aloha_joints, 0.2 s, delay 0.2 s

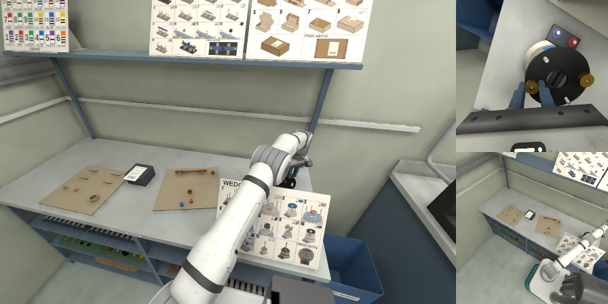R joints 113 62 48 0 70 -54, -232 -671 142, 0 0 -100, 86 51 0, 25. Torso joints 592. Base. Head -77 36. Camera -58 63 780, 18 -79 -59, -98 -22 0
[1.981, 1.084, 0.835, 0.000, 1.225, -0.948, 0.23, 0.592, 0.000, 0.000, 0.000, -1.350, 0.625]

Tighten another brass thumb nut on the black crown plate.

[1.978, 1.083, 0.836, -0.009, 1.229, -0.068, 0.13, 0.593, 0.000, 0.000, 0.000, -1.350, 0.625]
